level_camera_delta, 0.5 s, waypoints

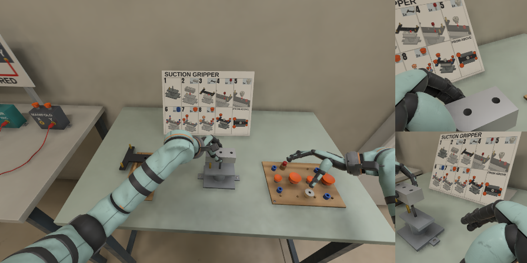R 313 470 327, -73 65 -22, -29 0 96, 81, tips 13 -10 103, 18 89 104, 3 90 105. L 73 479 403, 60 80 -4, -7 0 -100, 37, tips 13 -14 104, 17 -64 105, 3 -64 105. Base. Camera 627, 0 68 73, 100 0 0

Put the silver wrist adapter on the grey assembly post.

R499499499t500500500i500500500m500500500 L505507501500500499485t502483496i500511498m500506499 B500500500
